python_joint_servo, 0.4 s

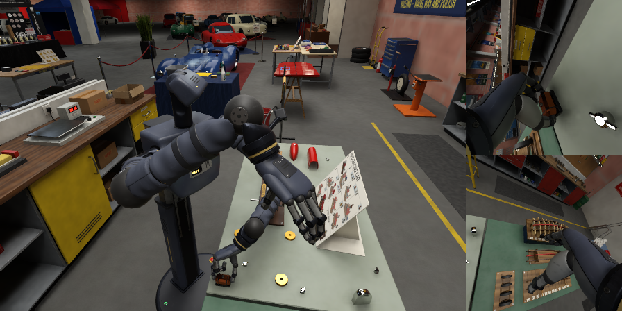R joints 117 31 -76 63 -102 94 -150, 647 -225 528, 0 0 -100, 100 0 0, 96, tips 15 -12 123, 21 106 124, 4 106 125, -13 107 122, -28 104 102. L joints 58 12 -89 91 93 -46 -97, 376 -163 26, 29 -49 -82, 86 51 0, 34, tips 15 -12 124, 15 -77 126, 6 -44 68, -10 -40 60, -21 -40 54. Torso joints 758. Base. Camera 821 -589 892, -57 65 -49, 76 65 -3
right.servo_j([2.036, 0.541, -1.325, 1.092, -1.778, 1.633, -2.616])
right.gripper.move(0.096)
right.move_thumb(0.015, -0.012, 0.123)
right.move_index(0.021, 0.106, 0.124)
right.move_middle(0.004, 0.106, 0.125)
right.move_ring(-0.013, 0.107, 0.122)
right.move_little(-0.028, 0.104, 0.102)
left.servo_j([1.008, 0.216, -1.560, 1.590, 1.617, -0.796, -1.698])
left.gripper.move(0.034)
left.move_thumb(0.015, -0.012, 0.124)
left.move_index(0.015, -0.077, 0.126)
left.move_middle(0.006, -0.044, 0.068)
left.move_ring(-0.010, -0.040, 0.060)
left.move_little(-0.021, -0.040, 0.054)
torso.move(0.758)
base.move(0.000, 0.000, 0.000)

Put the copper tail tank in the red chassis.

right.servo_j([2.036, 0.541, -1.325, 1.093, -1.779, 1.633, -2.615])
left.servo_j([1.023, 0.242, -1.501, 1.659, 1.651, -0.801, -1.672])
left.gripper.move(0.019)
left.move_thumb(0.016, -0.027, 0.122)
left.move_index(0.016, -0.062, 0.123)
left.move_middle(0.006, -0.044, 0.064)
left.move_ring(-0.010, -0.041, 0.057)
left.move_little(-0.021, -0.040, 0.053)
